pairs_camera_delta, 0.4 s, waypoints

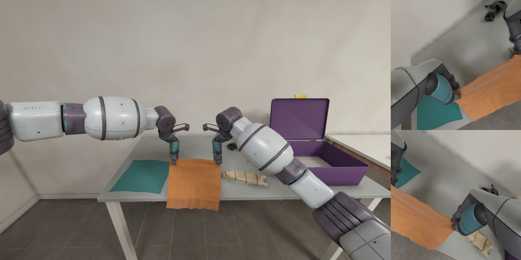R 114 156 727, -1 99 15, -1 -15 99, 0, tips 20 48 153, 29 61 154, 6 59 154. L -110 156 724, 0 99 14, 0 14 -99, 0, tips 23 -49 153, 31 -63 155, 6 -57 153. Base. Head 0 24. Camera 1390, 0 -91 -41

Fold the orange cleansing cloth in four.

R: position x=+0 y=+0 z=+51 rotation rx=-3.8 ry=+0.1 rz=-0.3 thumb thumb_x=+4 thumb_y=+26 thumb_z=-11 index index_x=+0 index_y=-18 index_z=-8 middle middle_x=+1 middle_y=-7 middle_z=-4 | L: position x=+0 y=+0 z=+51 rotation rx=-3.5 ry=+0.1 rz=+0.0 thumb thumb_x=+2 thumb_y=-26 thumb_z=-11 index index_x=-3 index_y=+19 index_z=-8 middle middle_x=+1 middle_y=+6 middle_z=-3 | base forward=+0 left=+0 turn_left=+0.0
